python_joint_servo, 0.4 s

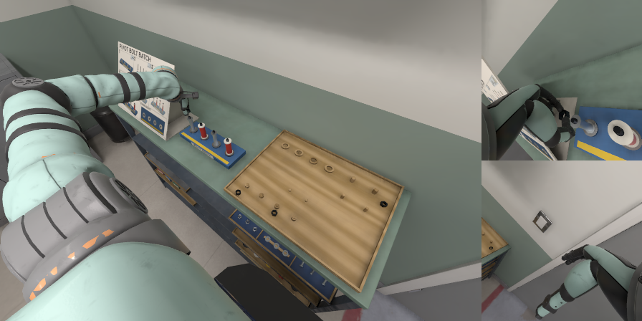R joints 104 99 -51 105 140 -117 75, 406 -350 508, 0 0 -100, 100 0 0, 81, tips 13 -10 103, 18 89 104, 3 90 105. L joints 12 94 -26 87 76 -56 79, 431 639 119, 0 -1 -100, -68 -73 0, 6, tips 15 -25 90, 15 -51 91, 6 -38 54. Torso joints 279. Base. Head 40 47. Camera 98 53 582, 45 44 -77, 64 -76 -6
right.servo_j([1.807, 1.728, -0.890, 1.839, 2.438, -2.044, 1.303])
right.gripper.move(0.081)
right.move_thumb(0.013, -0.010, 0.103)
right.move_index(0.018, 0.089, 0.104)
right.move_middle(0.003, 0.090, 0.105)
left.servo_j([0.204, 1.648, -0.453, 1.519, 1.325, -0.977, 1.372])
left.gripper.move(0.006)
left.move_thumb(0.015, -0.025, 0.090)
left.move_index(0.015, -0.051, 0.091)
left.move_middle(0.006, -0.038, 0.054)
torso.move(0.279)
base.move(0.000, 0.000, 0.000)
head.move(0.702, 0.819)

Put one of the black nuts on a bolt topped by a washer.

right.servo_j([1.807, 1.728, -0.891, 1.839, 2.438, -2.044, 1.304])
left.servo_j([0.220, 1.614, -0.464, 1.501, 1.294, -0.998, 1.395])
left.gripper.move(0.000)
left.move_thumb(0.015, -0.028, 0.089)
left.move_index(0.016, -0.048, 0.090)
left.move_middle(0.006, -0.037, 0.055)
